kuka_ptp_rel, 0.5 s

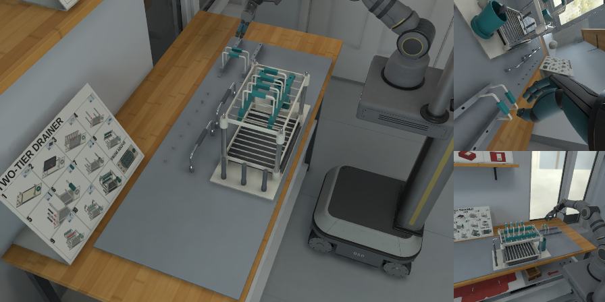R joints 7 52 3 52 41 67 -116, 645 55 172, 34 1 -94, -1 100 1, 21, tips 13 22 105, 20 56 105, 6 56 105. Torso joints 576. Base. Camera 159 1435 1141, 25 -63 -74, -93 -36 0

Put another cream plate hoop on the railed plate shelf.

PTP_REL {A1 0.19, A2 2.93, A3 0.67, A4 -0.44, A5 0.03, A6 -2.00, A7 -1.59}
GRIP(21.3)
